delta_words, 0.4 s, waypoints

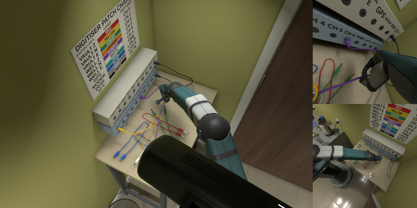R 4 1017 737, 1 100 -1, -32 1 95, 0, tips 18 40 106, 19 50 107, 6 45 63. Base. Camera 2004, -3 82 57, 100 4 0

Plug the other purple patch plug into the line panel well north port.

R right 24 up 50 away 11 tipright 2t501508495i502492495m500500500 B500500501
